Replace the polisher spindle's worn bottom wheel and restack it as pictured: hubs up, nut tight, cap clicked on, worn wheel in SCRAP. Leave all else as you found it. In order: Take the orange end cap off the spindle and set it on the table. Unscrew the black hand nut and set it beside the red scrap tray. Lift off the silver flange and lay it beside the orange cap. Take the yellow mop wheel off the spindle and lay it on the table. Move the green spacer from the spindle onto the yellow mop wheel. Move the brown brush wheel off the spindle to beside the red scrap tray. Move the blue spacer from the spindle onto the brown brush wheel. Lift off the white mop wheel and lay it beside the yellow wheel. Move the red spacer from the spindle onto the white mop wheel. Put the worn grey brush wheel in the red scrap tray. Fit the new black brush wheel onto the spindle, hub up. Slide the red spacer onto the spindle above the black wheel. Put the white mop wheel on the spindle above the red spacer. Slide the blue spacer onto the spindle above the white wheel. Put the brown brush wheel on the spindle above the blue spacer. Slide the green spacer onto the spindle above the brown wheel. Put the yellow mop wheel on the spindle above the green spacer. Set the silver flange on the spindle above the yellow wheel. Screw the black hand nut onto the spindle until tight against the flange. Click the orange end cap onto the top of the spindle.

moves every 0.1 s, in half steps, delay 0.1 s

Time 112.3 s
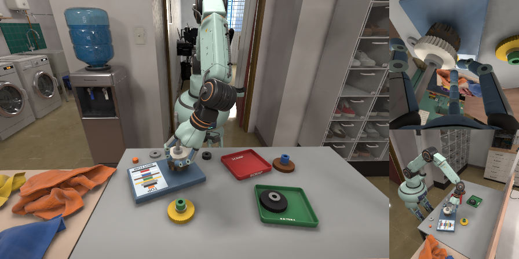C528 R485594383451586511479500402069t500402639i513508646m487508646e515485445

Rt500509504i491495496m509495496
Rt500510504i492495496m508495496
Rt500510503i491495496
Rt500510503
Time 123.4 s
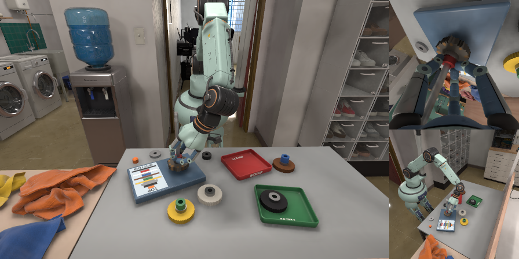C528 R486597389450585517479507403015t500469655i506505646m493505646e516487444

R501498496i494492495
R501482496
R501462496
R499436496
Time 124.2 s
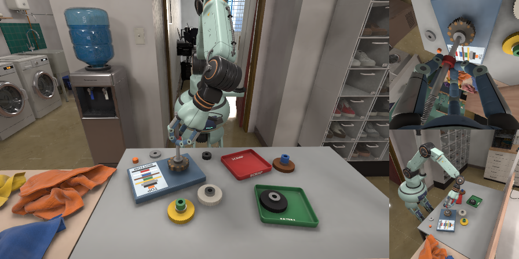C528 R486577389450585517479507402015t500468655i506504645m494504645e516478451

R502440498i494494496
R500462498t500515497i495495497
R500472498
R501472496
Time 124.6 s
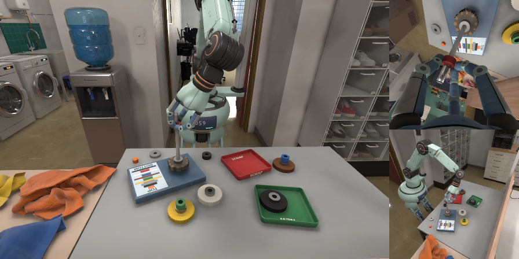C528 R486565389450585517479507403015t500468655i507504646m494504645e515473456

R502466498
R502448498
R502432498
R500436498
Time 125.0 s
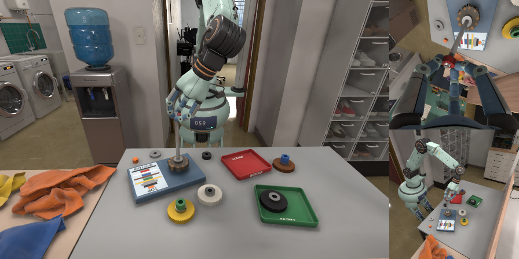C528 R486557389450585517479507403015t500469655i507504646m494504645e515471458

R500450498
R500474500
hold
hold
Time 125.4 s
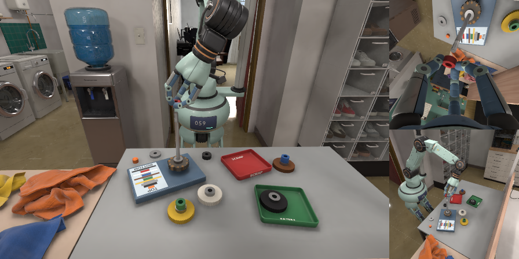C528 R486548389450585517479507403015t500470655i507505646m494505645e515468461

hold
R514512486
R528526472
R543544458498500500500
R550558451
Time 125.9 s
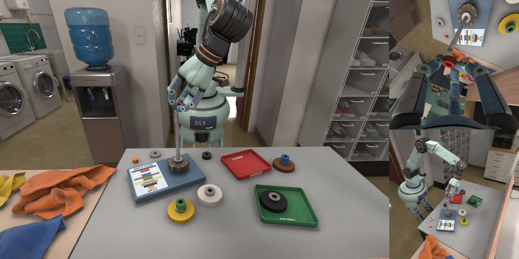C528 R490552385450585517479507403015t500470655i507505646m494505645e518473456

R550572451498500500500
R546580455496500499500
R541586460
R537588464496500499500
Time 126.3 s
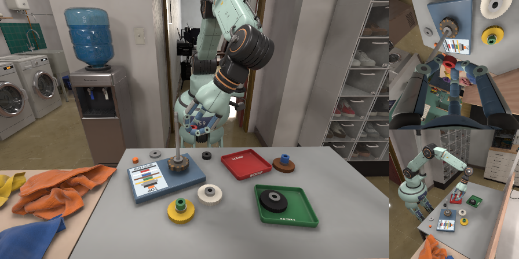C528 R500566375450585516478505403015t500470655i507505646m494505645e521483447

R534592467
R530594470496500501500
R526592472
R525586476498498498500
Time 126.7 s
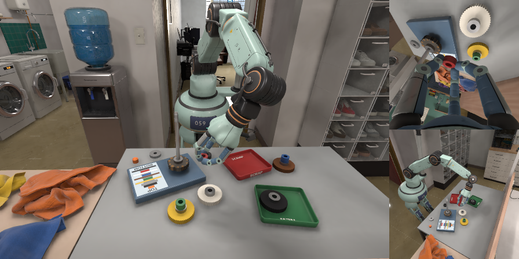C528 R508588367450585514478503403015t500470655i507505646m494505645e527501436

R520570481
R514546486
R507524493498500500500
hold
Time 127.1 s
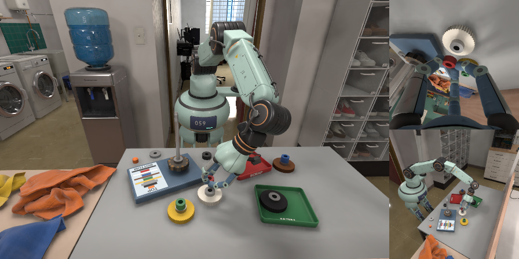C528 R512601364450586513479503402015t500470655i507505646m494505645e529510433

hold
hold
R500516498
R500530498502500500500
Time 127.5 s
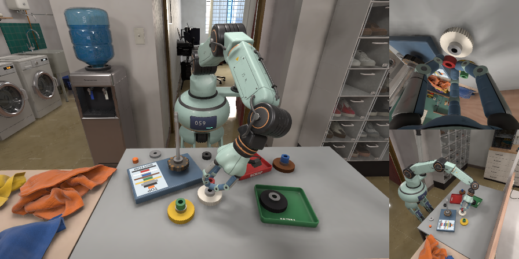C528 R512602364450586513478502402015t500470655i507505646m494505645e529510432

R500532498
R500522500
R498512500
hold
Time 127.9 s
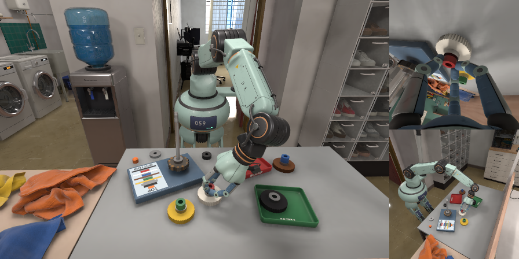C528 R512608363450585514478503402015t500470655i507505646m494505645e529514431

R500502500
hold
hold
R500500500
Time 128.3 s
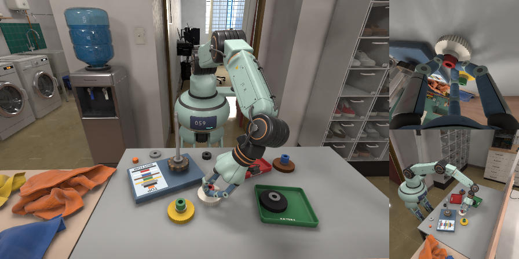C528 R512608363450585514478503402015t500470655i507505646m494505645e529515431

Rt500496499i504502500m496502500
Rt500493500
Rt500487501
Rt500487501i504502500m496502500
Rt500487500i504502500m496502501
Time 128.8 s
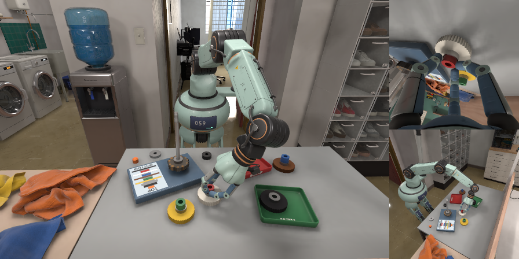C528 R512608363450585514478503402025t500462655i510507646m491507645e529515431

Rt500487499m497501501
Rt500487499i502500501
Rt500487498
Rt500487498i500499501
